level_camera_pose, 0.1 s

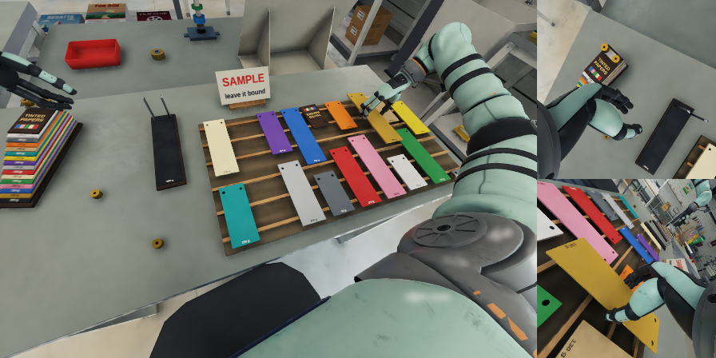R 355 378 466, 0 100 0, -95 0 -31, 53, tips 14 5 105, 17 71 105, 3 71 106. L -368 277 324, 71 69 14, 70 -71 -3, 30, tips 13 -18 104, 20 -60 106, 5 -61 105. Base. Head -26 49. Camera 425, 8 86 50, 100 -9 0
R589594366500600500405500469053t500500500i500500500m500500500 L408569331571569514570429497030t500500500i500500500m500500500 B500500500 E500500

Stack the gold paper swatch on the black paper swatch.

R585587365500600500405500469038t500517499i500491500m500493499 Lt500501500
